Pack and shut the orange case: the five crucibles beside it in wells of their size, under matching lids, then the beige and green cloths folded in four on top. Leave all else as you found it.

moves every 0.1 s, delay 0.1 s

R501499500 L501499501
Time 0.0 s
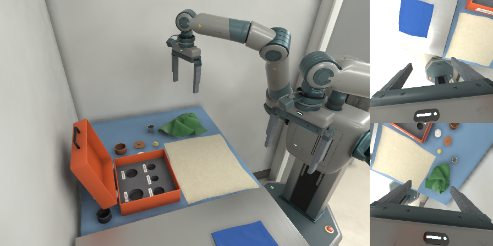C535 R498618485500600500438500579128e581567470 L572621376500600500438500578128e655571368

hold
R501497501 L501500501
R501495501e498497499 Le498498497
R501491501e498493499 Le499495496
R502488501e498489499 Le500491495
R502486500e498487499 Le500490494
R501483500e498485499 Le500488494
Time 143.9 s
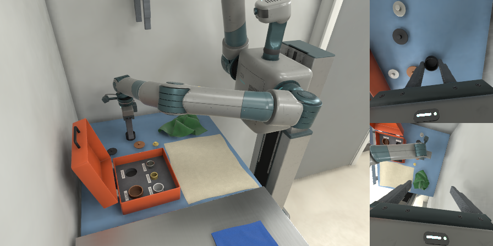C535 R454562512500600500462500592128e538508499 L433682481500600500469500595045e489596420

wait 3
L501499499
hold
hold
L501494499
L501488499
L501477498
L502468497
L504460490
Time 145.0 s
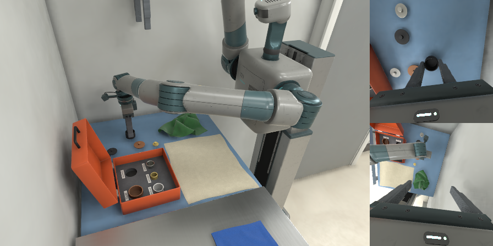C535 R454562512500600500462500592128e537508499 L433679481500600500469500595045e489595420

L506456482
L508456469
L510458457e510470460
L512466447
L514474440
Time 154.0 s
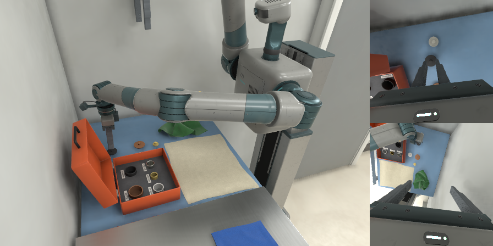C535 R454562512500600500462500592128e538508499 L416678455495600498469500595027e490597410

L501513499
L501514499
L502512499
L502510499
L501507499
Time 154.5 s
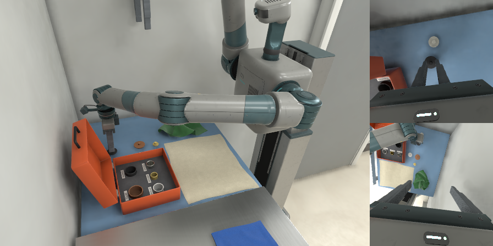C535 R454562512500600500462500592128e538508499 L416683455495600498469500595027e490600410

hold
L501501500
hold
hold
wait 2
L502498499
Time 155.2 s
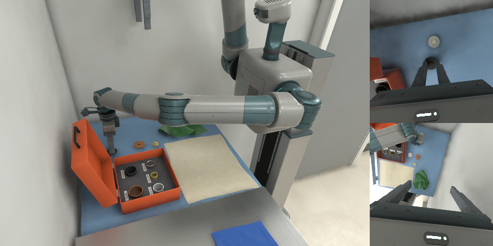C535 R454562512500600500462500592128e538508499 L416685455495600498469500595027e490601410

hold
hold
hold
L501499500500500500497
hold
L501499500500500500497
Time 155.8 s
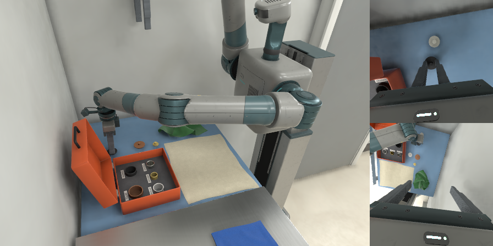C535 R454562512500600500462500592128e538508499 L416685454495600498469500595023e490601410

hold
L502499499500500500497
hold
L502499499500500500497
hold
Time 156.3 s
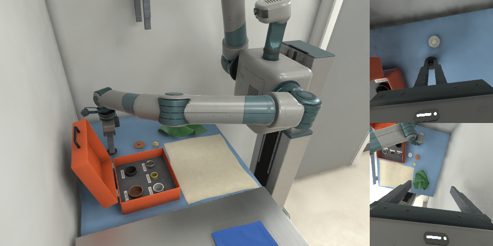C535 R454562512500600500462500592128e538508499 L416685454495600498469500595017e490601410

L501499500500500500497
hold
L501499500500500501497
hold
hold
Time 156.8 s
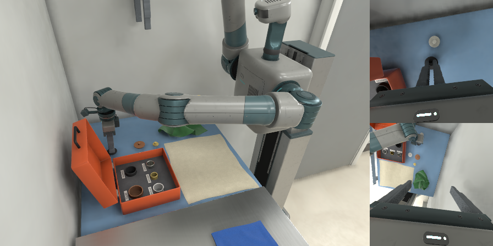C535 R454562512500600500462500592128e538508499 L416685454495600498469500595011e490601410

hold
hold
L502495500
L502489500
L503480500
L505471500
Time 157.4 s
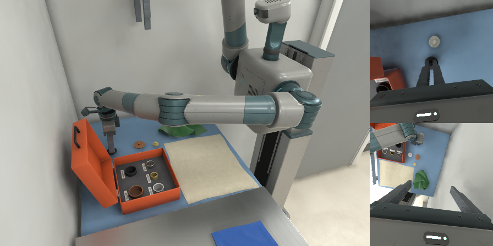C535 R454562512500600500462500592128e538508499 L416684454495600498469500595011e490600409

L511463498
L517458495
L526455489
L532457484e513464465
L536463474e517467456
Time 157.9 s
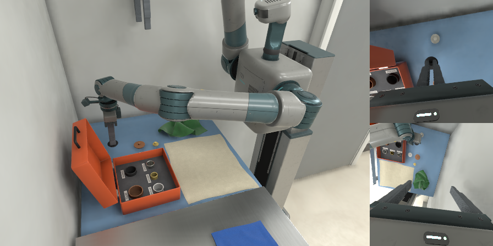C535 R454562512500600500462500592128e538508499 L420671453494600498469500595011e491591404

L538472465e520472451
L537483455e522481446
L536492448e524489443
L534498445e526494443
L532502445e526498447
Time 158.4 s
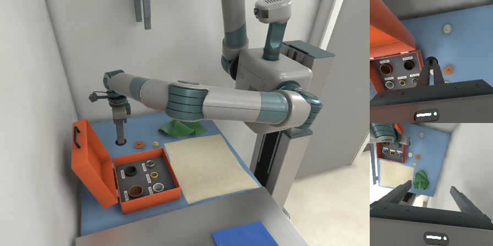C535 R454562512500600500462500592128e537508499 L433661440494600498469500595011e499580384

L528507450e524502454
L524512457e520506462
L518517468500500499500e513510473
L512520478e508511482
L507521488
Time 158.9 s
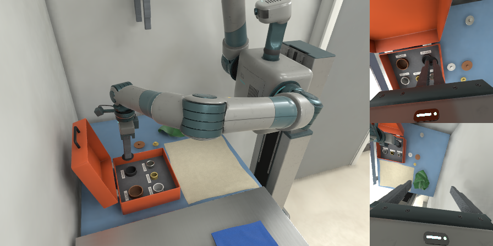C535 R454562512500600500462500592128e537508499 L443664421494600498469500595011e508579366

L504520494
L502517498
L501512499
L501507500
hold
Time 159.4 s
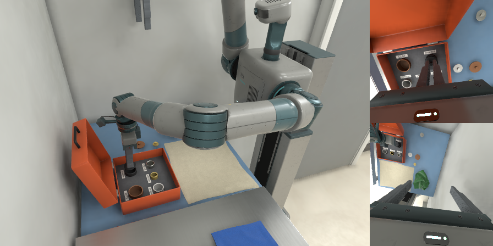C535 R454562512500600500462500592128e537508499 L444671418495600498469500595011e509583363

hold
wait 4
L501499502
hold
hold
hold
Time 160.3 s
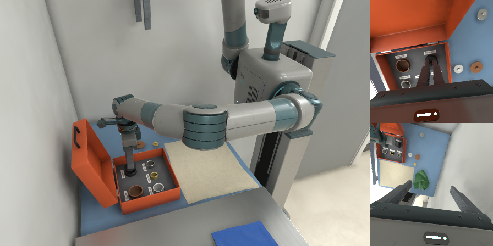C535 R454562512500600500462500592128e537508499 L445672418495600498469500595011e509584363

hold
L501500500
L501502500
L501504500
L501506501
L501506501
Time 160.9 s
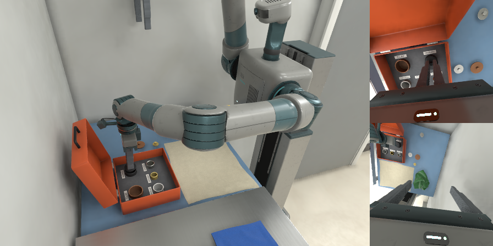C535 R454562512500600500462500592128e537508499 L445673418495600498469500595011e509584363

L501505501
L501504501
L501504500
L501503500
L501503500
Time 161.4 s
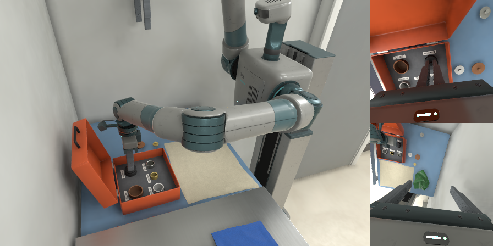C535 R454562512500600500462500592128e537508499 L445676418495600498469500595011e508586364

L501503501
hold
L501501501
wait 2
L501500500
L501501500
hold
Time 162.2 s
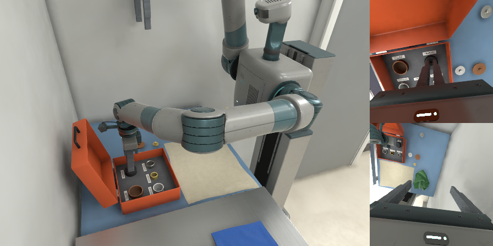C535 R454562512500600500462500592128e537508499 L445677418495600498469500595011e508586364

L501502500
L501503500
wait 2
L501503500500500500495
hold
L501502500500500500510
L501501500500500500507
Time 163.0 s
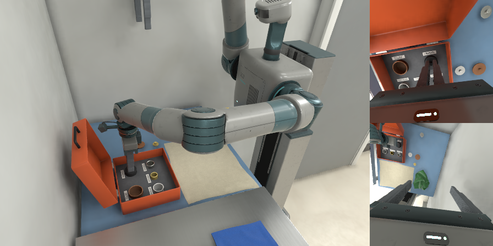C535 R454562512500600500462500592128e537508499 L445677418495600499469500595011e508587363

L501499500
L501498501500500500504
L501497501500500500506
L501496501
L501490501
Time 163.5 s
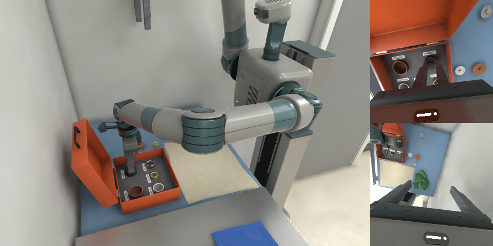C535 R454562512500600500462500592128e537508499 L445677418495600499469500595023e508587363

R502499501 L501482500
L499473503
L497465509
L493463520
L487467534499500500500e486483531
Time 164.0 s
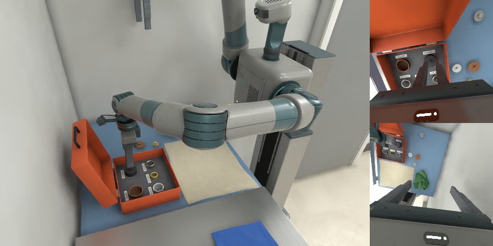C535 R454562512500600500462500592128e538508499 L444669419495600499469500595023e509583364

L480475545499500501500e479487543
L473485554499500502500
L469493559499500504500
L466498561498500505500
L464501558498500506500
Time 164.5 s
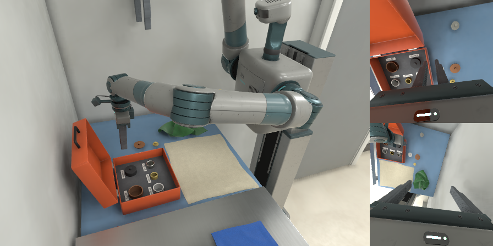C535 R454562512500600500462500592128e538508499 L435661437493600498469500595023e502579379

L462503552498500506500
L459506540499500506500
L455510526499500506500
L452513513499500505500
L450516504499500505500
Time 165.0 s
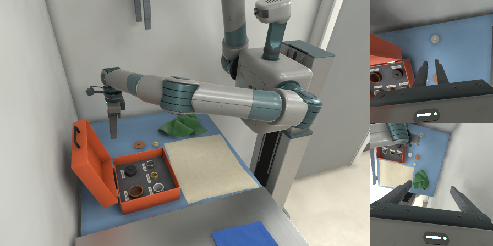C535 R454562512500600500462500592128e538508499 L419664455487599495469500595023e493584401

L451517499499500505500
L454519496498500505500
L463521496
L473523496499500504500
L484522497
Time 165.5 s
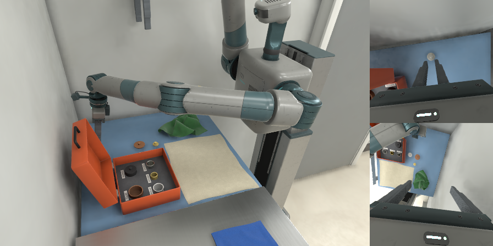C535 R454562512500600500462500592128e538508499 L402671455483598494469500595023e489595419

L492519497
L497513497
L500507498
hold
hold
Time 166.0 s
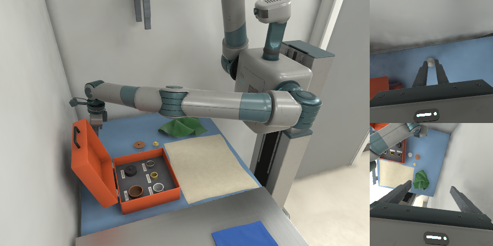C535 R454562512500600500462500592128e538508499 L398677455480598494469500595023e489602424

hold
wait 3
L503499498
hold
hold
hold
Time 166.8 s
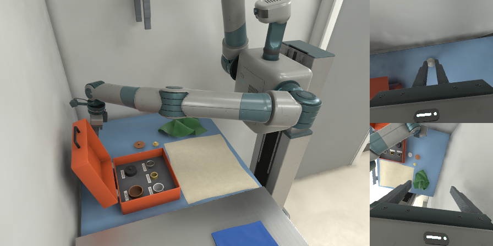C535 R454562512500600500462500592128e538508499 L398677454480598494469500595023e489602423

hold
L502501499
L502505499
L502510498
L502513498
L502513498
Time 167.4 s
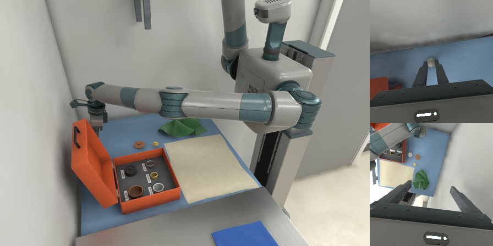C535 R454562512500600500462500592128e538508499 L398679454480598494469500595023e489602422

L501512499
L501509499
L501507500
hold
hold
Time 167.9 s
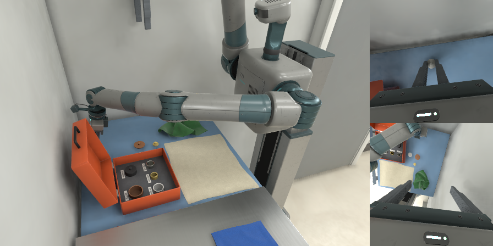C535 R454562512500600500462500592128e538508499 L398684454480598494469500595023e489605423

hold
hold
L503499499500500500497
hold
L502499499500500500497
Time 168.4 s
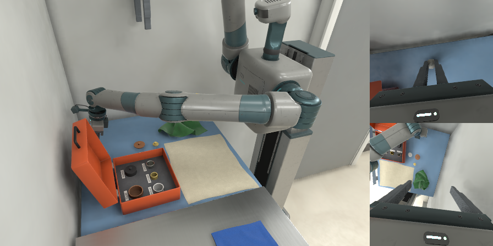C535 R454562512500600500462500592128e538508499 L398684454480598494469500595020e489606423

hold
L502499500500500500497
hold
L502498500500500500497
hold
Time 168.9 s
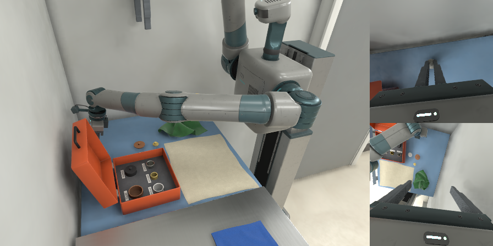C535 R454562512500600500462500592128e538508499 L398684454480598494469500595012e489606423

L502498499500500500497
hold
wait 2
L502494500
L503489500
L505480500
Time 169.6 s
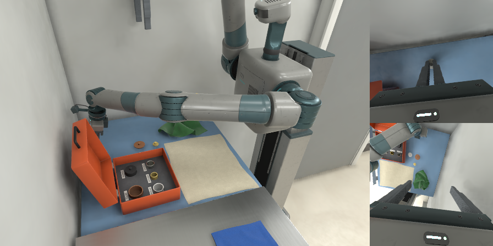C535 R454562512500600500462500592128e538508499 L398684454481598494469500595011e489606423

L508472500
L516466501
L526465501
L540467500e508460456
L552470500e511456452
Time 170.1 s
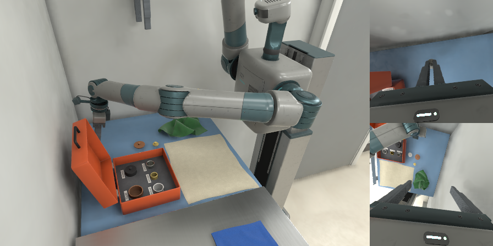C535 R454562512500600500462500592128e538508499 L403673454480598493469500595011e489598417

L561473499
L565475498
L566478493
L564482487
L562487477
